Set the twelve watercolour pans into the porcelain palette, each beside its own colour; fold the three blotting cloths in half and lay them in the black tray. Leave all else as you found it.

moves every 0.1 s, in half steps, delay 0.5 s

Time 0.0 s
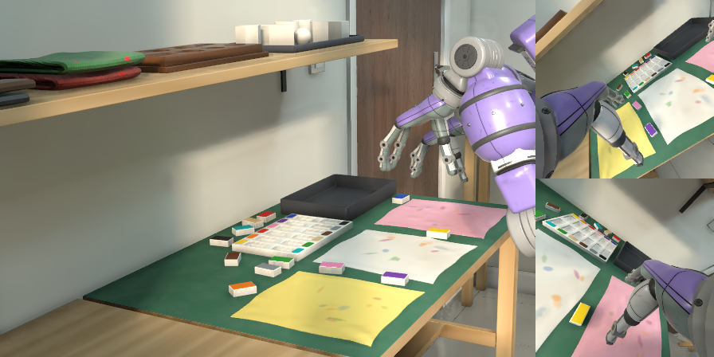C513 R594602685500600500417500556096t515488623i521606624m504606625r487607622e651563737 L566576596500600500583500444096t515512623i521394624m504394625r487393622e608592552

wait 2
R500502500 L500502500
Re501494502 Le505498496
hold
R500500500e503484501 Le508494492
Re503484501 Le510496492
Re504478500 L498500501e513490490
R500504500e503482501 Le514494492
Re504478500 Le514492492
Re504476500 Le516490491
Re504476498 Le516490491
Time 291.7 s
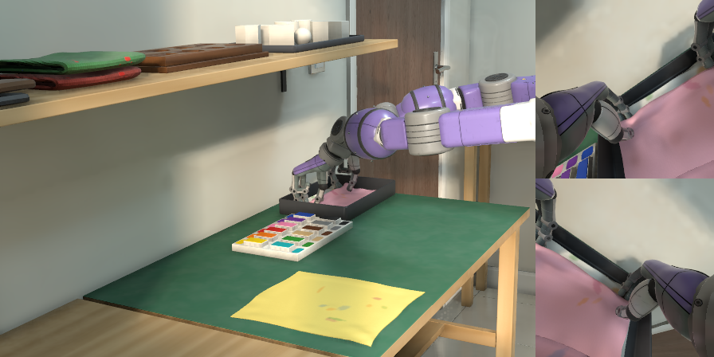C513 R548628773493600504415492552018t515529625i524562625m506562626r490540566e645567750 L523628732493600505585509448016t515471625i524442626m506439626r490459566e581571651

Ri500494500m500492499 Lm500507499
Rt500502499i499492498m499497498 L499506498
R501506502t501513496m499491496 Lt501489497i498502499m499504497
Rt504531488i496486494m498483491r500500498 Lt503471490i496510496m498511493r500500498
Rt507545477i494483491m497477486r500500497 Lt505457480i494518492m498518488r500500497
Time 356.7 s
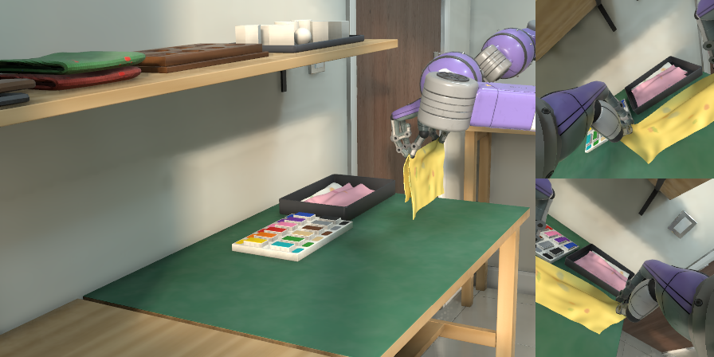C513 R600589731488599507416485552000t515531624i523545624m506544624r490543556e678536771 L575589690488599507585514449000t515466623i523455624m506457623r490457556e579549601

R455496547510500518500e497520503 L455494547512502519500e495512526
R449498545508500514500 L447496546510502513500e497510523
R445500540 L445498540506500508500e497510523
R442500537502500506500 L441498540e497504525
R442504537 L441502535e498502527
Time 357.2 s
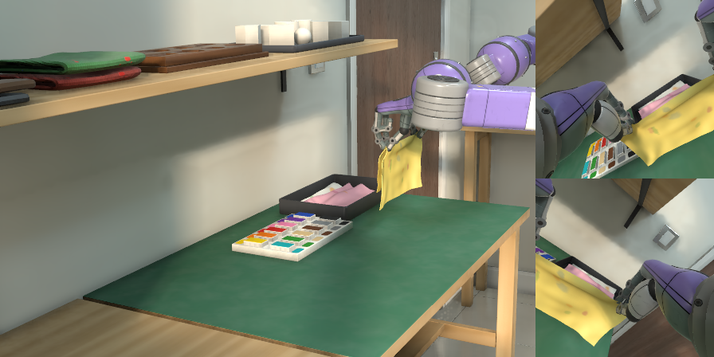C513 R589587745470593519420464549000t515531624i523545624m506544624r490543556e681539773 L564586703470594518580535451000t515466623i523455624m506457623r490457556e577550609

R442500537502500504500 L439500536503500503500e499502529
R441504535 L441502535
R439502536 L440500538
R441502535501500502500 L440502538501500502500
R441502535502500504500 L439504536502500504500
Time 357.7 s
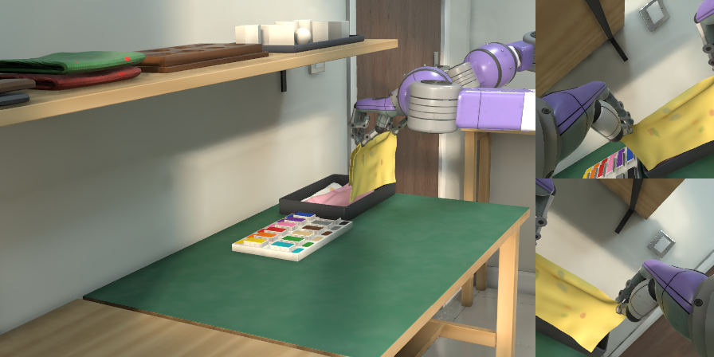C513 R576586756461589524424454546000t515531624i523545624m506544624r490543556e677543772 L551585715461589524576546453000t515466623i523455624m506457623r490457556e576553616

R441504535 L439504536e503504540
R439504536500500500500 L439504536e505500548
R439506536 L440504538499500498500
R443506534 L441506535
R453506528498500501500 L453504528
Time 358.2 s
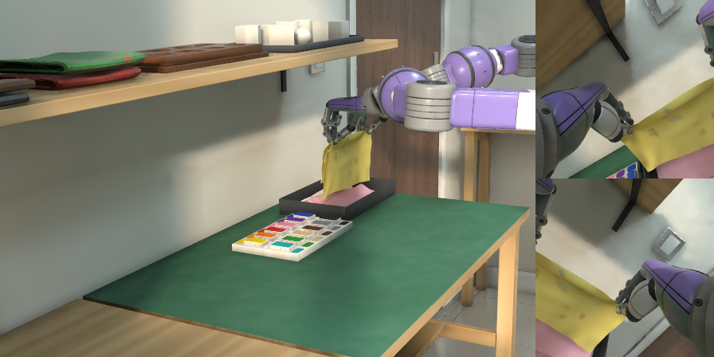C513 R560586766460588525425453546000t515531623i523545624m506544624r490543556e669545769 L535585725460588525575547454000t515466623i523455624m506457623r490457556e576554625

R467504520 L467502520
R482502510 L482500510
hold
hold
L500500500
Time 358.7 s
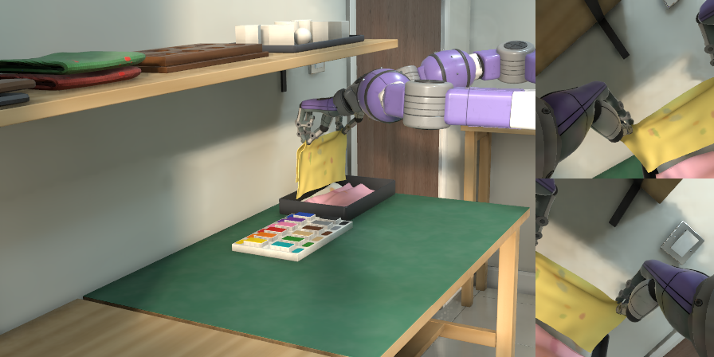C513 R545588775460588525425453546000t515531623i523545624m506544624r490543556e658548762 L519587734460588524575547454000t515466623i523455624m506457623r490457556e578555638

hold
hold
hold
hold
hold
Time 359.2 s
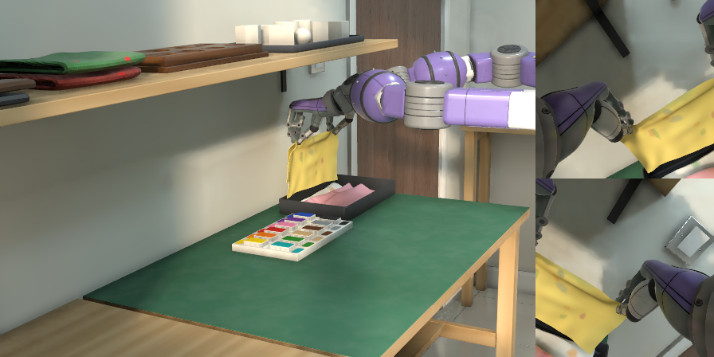C513 R541588778460588524425453546000t515531623i523545624m506544624r490543556e654550759 L515587737460588525575547454000t515466623i523455624m506457623r490457556e579556642

hold
hold
hold
hold
hold
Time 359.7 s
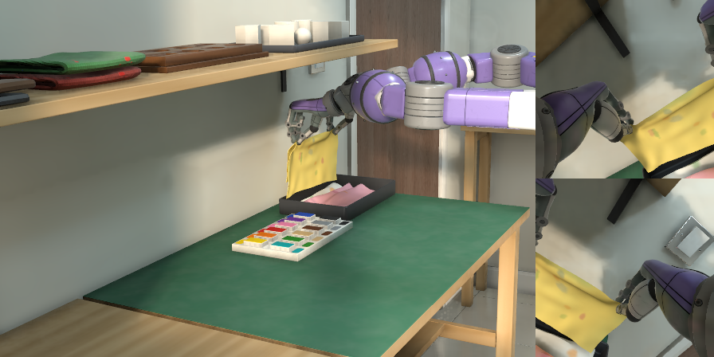C513 R541588778460588524425453546000t515531623i523545624m506544624r490543556e654550759 L515587737460588525575547454000t515466623i523455624m506457623r490457556e579556642

hold
hold
hold
hold
hold
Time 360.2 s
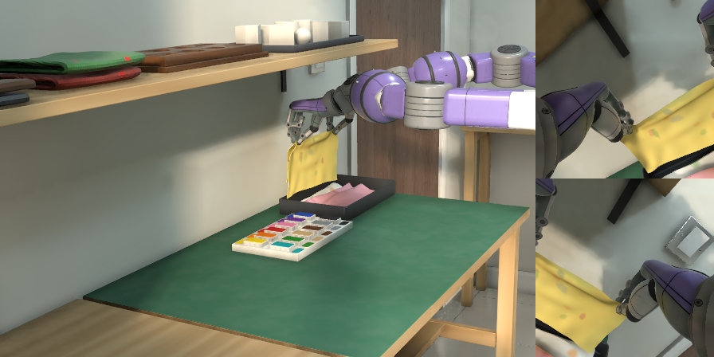C513 R541588778460588524425453546000t515531623i523545624m506544624r490543556e654550759 L515587737460588525575547454000t515466623i523455624m506457623r490457556e579556642

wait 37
R503504501499500498500 L504504500499500498500
R505510502 L508508499
R510516502498500496500 L513512499498500496500
R514522498498500494500 L516514498496500495500
R518522497498500494500 L519516494496502495500
R519520494496500495500 L520516492498500494500
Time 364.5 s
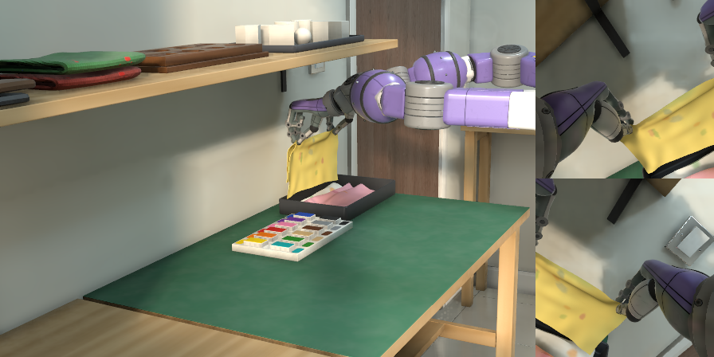C513 R541588778460588524425453546000t515531623i523545624m506544624r490543556e654550759 L515587737460588525575547454000t515466623i523455624m506457623r490457556e579556642

R521518493496500495500 L521518489498500494500e496498486
R522514491498500494500 L524518490496500495500e497494488
R520510490498500496500 L520516490
R516508491498500496500 L514514492498500496500
R508504494 L507510495498500496500
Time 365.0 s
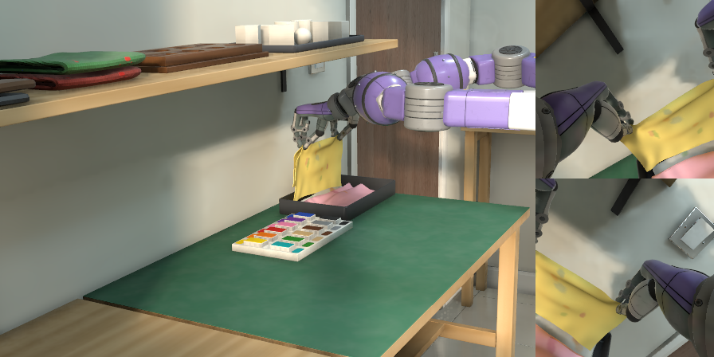C513 R544593777463590523423456547000t515531624i523545624m506544624r490543556e655550760 L519591736463590523576543452000t515466623i523455624m506457623r490457556e579556641

hold
hold
hold
R500500500
hold
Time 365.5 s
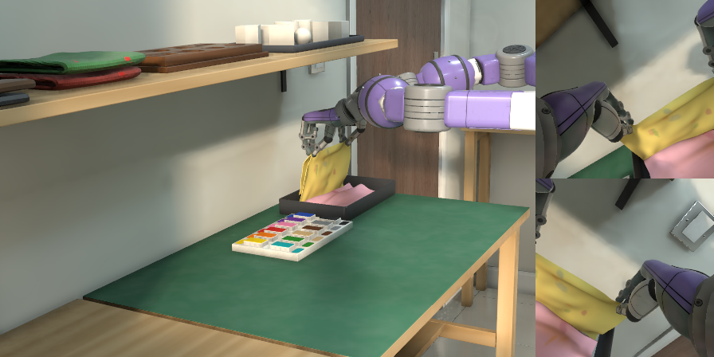C513 R549596775466592521422460548000t515531624i523545624m506544624r490543556e659550763 L524595733466592521578540452000t515466623i523455624m506457623r490457556e578557638

hold
hold
hold
hold
hold
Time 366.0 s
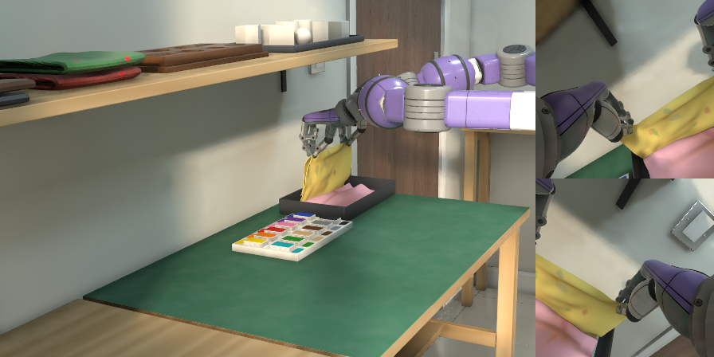C513 R549596775466592521422460548000t515531624i523545624m506544624r490543556e659550763 L524595733467592521578539452000t515466623i523455624m506457623r490457556e578557638

hold
hold
hold
hold
hold
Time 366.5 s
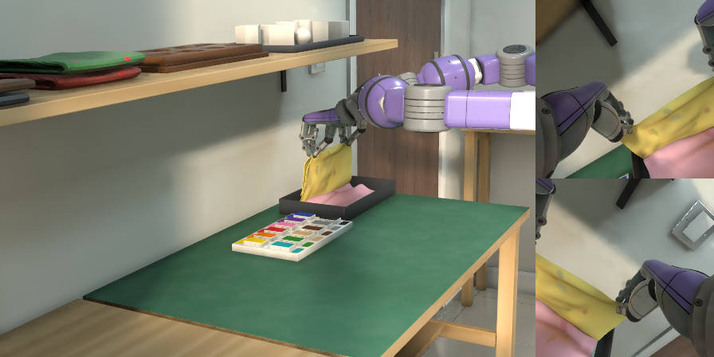C513 R549596775466592521422460548000t515531624i523545624m506544624r490543556e659550763 L524595733467592521578539452000t515466623i523455624m506457623r490457556e578557638

hold
hold
hold
hold
hold
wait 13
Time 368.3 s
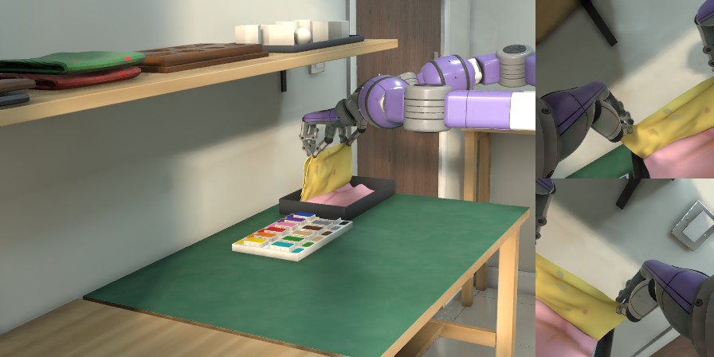C513 R549596775466592521422460548000t515531624i523545624m506544624r490543556e659550763 L524595733467592521578539452000t515466623i523455624m506457623r490457556e578557638

hold
hold
hold
hold
hold
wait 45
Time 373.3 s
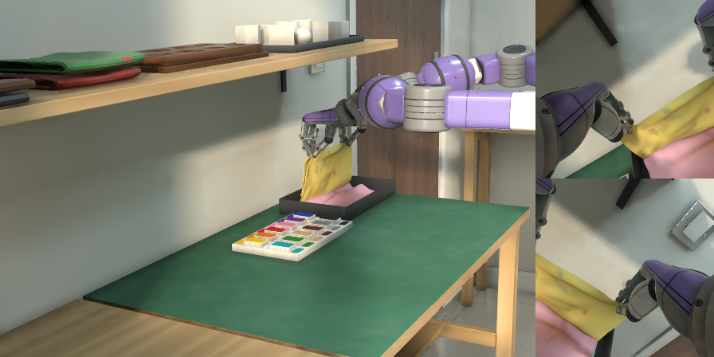C513 R549596775466592521422460548000t515531624i523545624m506544624r490543556e659550763 L524595733467592521578539452000t515466623i523455624m506457623r490457556e578557638

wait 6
R496506502 L493506503
R494512500 L488514507
R496516500497500499500 L490520506499500498500
R499518498497500497500 L494524502
R507520495498500494500 L504526498498500496500
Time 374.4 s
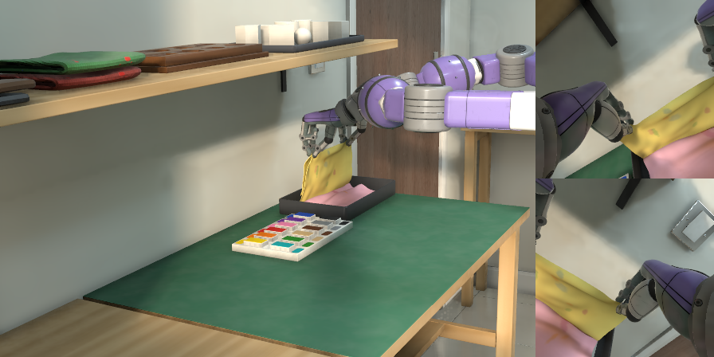C513 R549596775466592521422460548000t515531624i523545624m506544624r490543556e659550763 L524595733467592521578539452000t515466623i523455624m506457623r490457556e578557638

R514524492498500494500 L510528494496500495500
R521532487496500495500 L518532490495500493500
R526540485495500493500 L521540487495500493500
R530548483494500492500 L524548486497500493500
R529550481494500492500 L524550484494500492500e498514490
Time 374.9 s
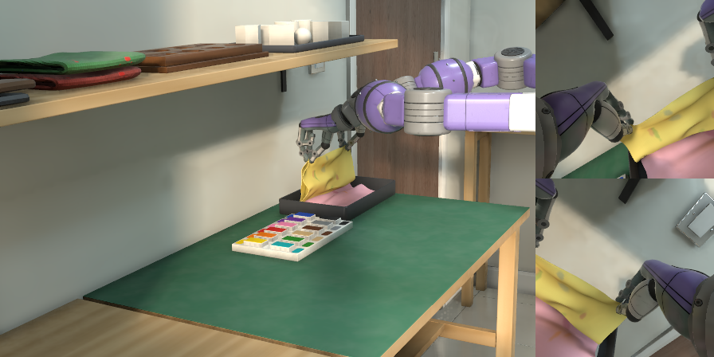C513 R548600775468593520421462549000t515531624i523545624m506544624r490543556e658552762 L522600734468593520579538451000t515466623i523455624m506457623r490457556e578559640

R531552481496500491500e507510506 L525554483494500492500e498512490
R529550481496500491500 L522550486494500492500
R525546483494500492500 L521546487494500492500
R519540488494500492500 L517538489494500492500
R512526493495500493500 L512528493497500493500
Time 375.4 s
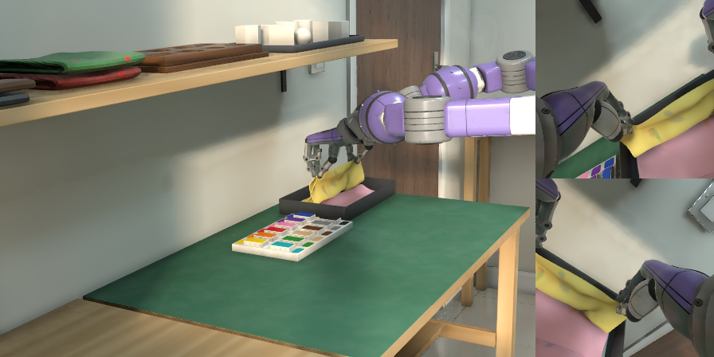C513 R555610771473595516419469550000t515531624i523545624m506544624r490543556e660554764 L528610731473595517581531450000t515466623i523455624m506457623r490457556e578563638

R507514497496500495500 L507516495498500494500
R504506498498500496500
hold
L500500500
hold
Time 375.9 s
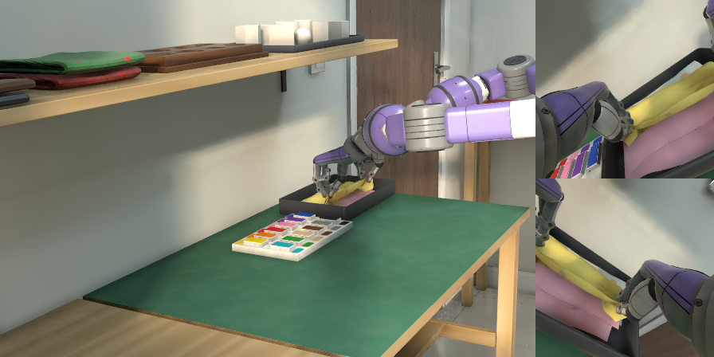C513 R561621767480597512417477551000t515531624i523545624m506544624r490543556e662557766 L533621728480597512583523449000t515466623i523455624m506457623r490457556e578566636

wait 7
R503500497499500498500 L502500495499500498500
R507500491497500497500 L505500491498500496500
R511500489497500497500 L510500487496500495500
R513502490498500494500 L513502490
R514502492498500494500 L512502493497502497500
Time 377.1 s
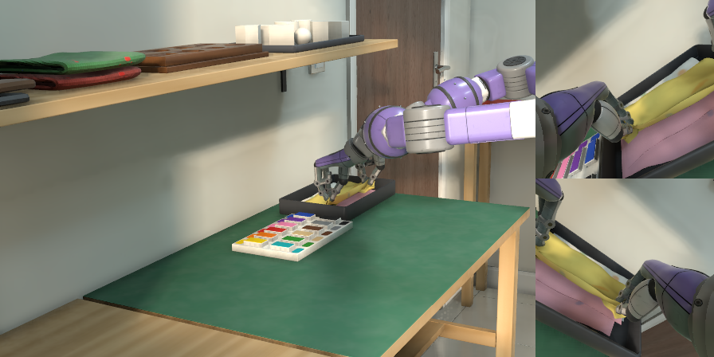C513 R562623766482598511417479551000t515531624i523545624m506544624r490543556e661558766 L534622727482598511583521449000t515466623i523455624m506457623r490457556e578567636

R510502494 L510502494498500494500
L505500496498500496500
R502500499499500498500
hold
hold
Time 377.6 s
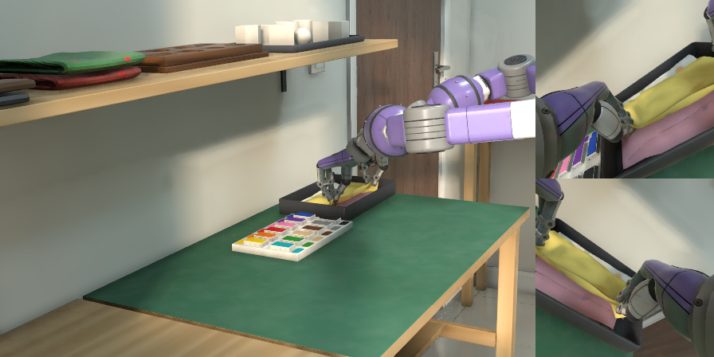C513 R564623764485598509416483552000t515531624i523545624m506544624r490543556e662557766 L536623725485598509584518448000t515466623i523455624m506457623r490457556e577566634

hold
hold
hold
hold
hold
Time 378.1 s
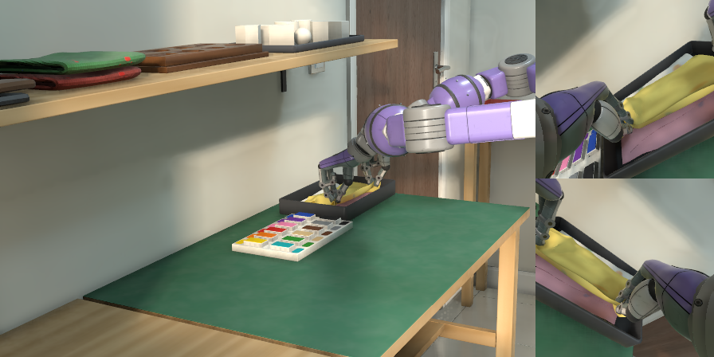C513 R566623763487599508416484552000t515531624i523545624m506544624r490543556e663557766 L537623724487599508584516448000t515466623i523455624m506457623r490457556e577566634

hold
R500502500 L502504499
R500504500t505542479m497483487 Lt506460480
R502504499t504535486i496489494m498490492r500500502 L503504497t504468486i496511494m499509493r500501502
R502504499t501521496i499501500m500501498r500498506 L501504497t502482496i499500499m500498499r500503506
R502502499t500503501i501513502m500514501r500499507 L501504497t500500501i501487501m500485501r500501507
R502500499t499496500i501517501m500519500r500500507 L502502499t500507501i501482501m501480501r500500507
R502500499t499492500i501520500m499518500r500499505 Lt499510500i500482499m500481500r500501506
Rt499493500i500510499m500510500 Lt499508500i500490500m500490501
Ri500502499m500502500r500499502 Lt500502500i500498500m500499500r500501502
Rt500497500i500499500m500500501 Lt500503501i500498501m500499501
